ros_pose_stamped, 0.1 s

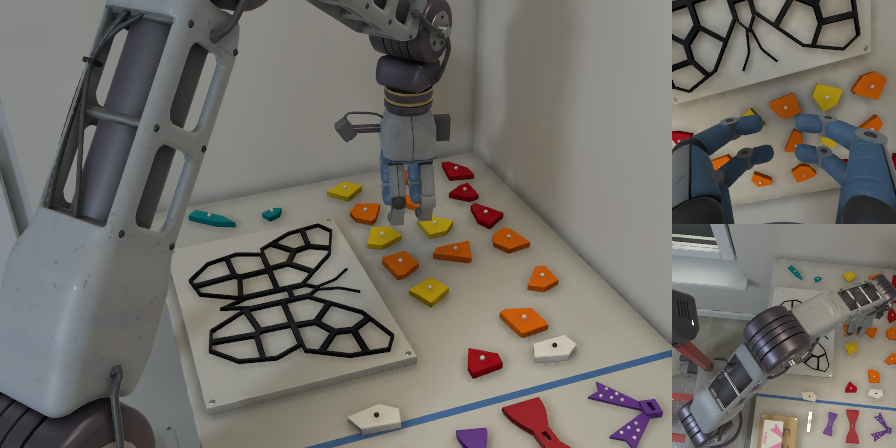R 760 378 892, -3 0 -100, 23 97 0, 31, tips 18 -28 131, 18 19 131, -18 19 131, -18 -19 131. Base. Camera 411 -519 1468, 23 82 -52, 95 -30 -5
pose: {position: {x: 0.7603, y: 0.3783, z: 0.8919}, orientation: {x: -0.114, y: -0.993, z: 0.000, w: 0.016}}
gripper: {position: 0.0311}
thumb: {thumb_x: 0.0184, thumb_y: -0.0277, thumb_z: 0.1308}
index: {index_x: 0.0184, index_y: 0.0194, index_z: 0.1309}
middle: {middle_x: -0.0184, middle_y: 0.0194, middle_z: 0.1309}
ring: {ring_x: -0.0184, ring_y: -0.0194, ring_z: 0.1309}
base: {forward: 0.0000, left: 0.0000, turn_left: 0.000}

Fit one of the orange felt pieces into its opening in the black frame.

pose: {position: {x: 0.7693, y: 0.3786, z: 0.8539}, orientation: {x: -0.129, y: -0.992, z: 0.002, w: 0.004}}
gripper: {position: 0.0221}
thumb: {thumb_x: 0.0184, thumb_y: -0.0217, thumb_z: 0.1308}
index: {index_x: 0.0184, index_y: 0.0161, index_z: 0.1309}
middle: {middle_x: -0.0184, middle_y: 0.0161, middle_z: 0.1309}
ring: {ring_x: -0.0184, ring_y: -0.0161, ring_z: 0.1309}
